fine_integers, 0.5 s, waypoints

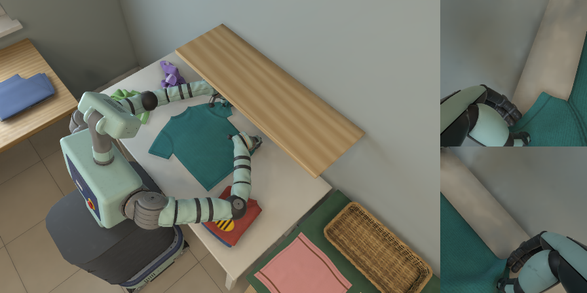R 674 -191 19, 2 0 -100, 100 1 2, 18, tips 13 24 104, 17 55 105, 3 55 105. L 752 83 19, 6 9 -99, -88 48 -1, 19, tips 13 -24 104, 18 -56 106, 3 -56 105. Base. Camera 66 -651 1276, 34 39 -86, 76 -65 0
67392,-19103,1901,22047,22257,227,1824,1255,2416,10446,1733,5464,10507,329,5536,10539,75207,8271,1937,-15479,26184,672,1950,1279,-2353,10398,1772,-5573,10550,332,-5552,10499,0,0,0

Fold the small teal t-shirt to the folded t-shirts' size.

67353,-19120,1508,22045,22258,231,1945,1256,2309,10471,1731,5520,10520,331,5567,10553,75183,8282,1497,-15487,26176,662,1905,1284,-2262,10442,1774,-5605,10540,329,-5543,10501,11,-3,1
